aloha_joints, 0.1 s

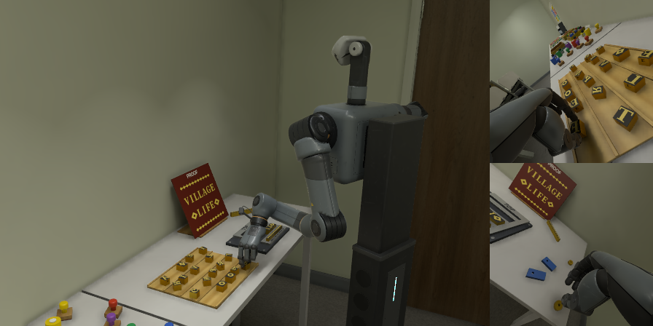R joints 16 91 -63 120 18 -18 60, 458 -313 926, 2 0 -100, 92 40 2, 16, tips 17 31 124, 25 63 125, 6 63 125, -13 41 67. L joints -30 7 -24 112 -33 -109 130, 246 304 835, -1 4 -100, 45 -89 -4, 10, tips 16 -27 123, 25 -63 125, 6 -44 69, -13 -40 61. Torso joints 789. Base. Camera -853 1256 1613, 73 -62 -27, -64 -77 2
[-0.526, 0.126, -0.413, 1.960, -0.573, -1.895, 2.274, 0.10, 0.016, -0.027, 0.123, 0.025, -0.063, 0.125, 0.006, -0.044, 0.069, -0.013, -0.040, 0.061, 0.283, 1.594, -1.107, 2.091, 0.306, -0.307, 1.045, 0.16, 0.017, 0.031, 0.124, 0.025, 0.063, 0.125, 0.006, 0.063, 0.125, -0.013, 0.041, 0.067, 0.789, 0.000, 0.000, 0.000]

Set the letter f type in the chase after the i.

[-0.529, 0.125, -0.414, 1.981, -0.579, -1.911, 2.263, 0.00, 0.018, -0.038, 0.121, 0.024, -0.051, 0.121, 0.006, -0.044, 0.066, -0.013, -0.041, 0.058, 0.282, 1.594, -1.106, 2.091, 0.305, -0.306, 1.046, 0.16, 0.017, 0.031, 0.124, 0.025, 0.063, 0.125, 0.006, 0.063, 0.125, -0.013, 0.040, 0.066, 0.789, 0.000, 0.000, 0.000]
